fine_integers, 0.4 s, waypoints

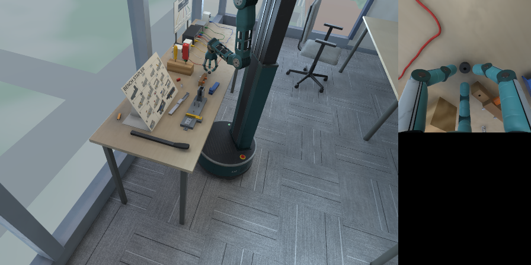R 153 -250 42, 0 0 -100, 22 98 0, 34, tips 0 -25 152, 22 13 153, -22 13 153. Base. Camera 635 1296 1024, -19 -66 -72, -98 21 7
15336,-25048,4234,3444,31206,8,3378,0,-2500,15227,2215,1279,15284,-2165,1250,15251,0,0,0

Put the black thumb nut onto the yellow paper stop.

15140,-25029,1876,3460,31211,17,3394,0,-2507,15226,2266,1305,15241,-2175,1252,15246,-3,0,-2
